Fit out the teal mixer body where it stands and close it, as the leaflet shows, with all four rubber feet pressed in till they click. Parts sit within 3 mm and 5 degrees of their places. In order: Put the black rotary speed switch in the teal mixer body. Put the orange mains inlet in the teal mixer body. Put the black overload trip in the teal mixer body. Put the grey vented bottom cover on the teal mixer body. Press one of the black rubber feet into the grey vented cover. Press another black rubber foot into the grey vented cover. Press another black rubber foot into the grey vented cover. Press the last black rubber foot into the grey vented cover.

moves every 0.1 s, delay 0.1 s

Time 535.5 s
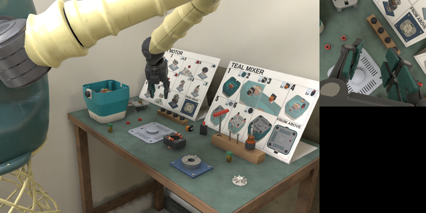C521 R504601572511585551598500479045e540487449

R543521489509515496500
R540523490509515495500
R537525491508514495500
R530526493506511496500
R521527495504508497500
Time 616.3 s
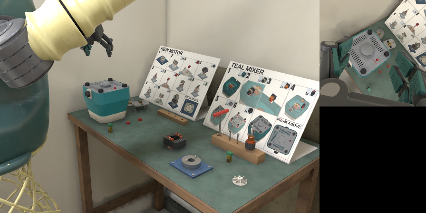C521 R440559580511574566599500483080e523468478

R499501499
hold
R499501499
hold
hold
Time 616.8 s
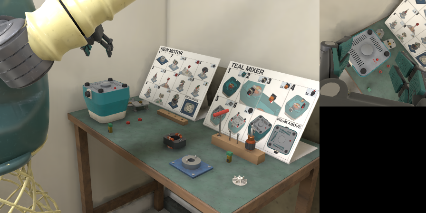C521 R440559580511574566599500483080e523468478

hold
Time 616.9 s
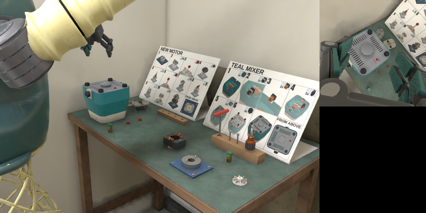C521 R440559580511574566599500483080e523468478

hold
hold
hold
hold
hold
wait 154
done
